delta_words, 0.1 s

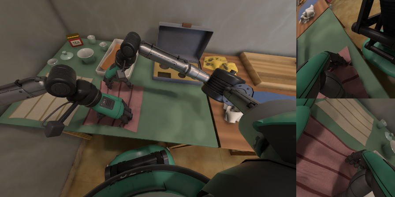R -112 396 289, 17 98 -2, -98 17 10, 89, tips 15 -5 124, 21 98 125, 4 101 125, -13 98 121, -27 95 107. L -115 396 126, -17 98 2, -98 -17 9, 91, tips 15 5 125, 21 -98 125, 3 -103 125, -13 -99 121, -28 -98 105. Base. Head -15 47. Camera 420, 5 87 50, 100 -6 0

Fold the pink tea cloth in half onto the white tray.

R left 2 down 1 tipaway 0 open 1t500500500i500501500m500501500r500499500l499503498 L down 1 away 1 tipnear 1 tipright 1 open 1t501500500i500500500m501497500r500500500l501500500 B500500500
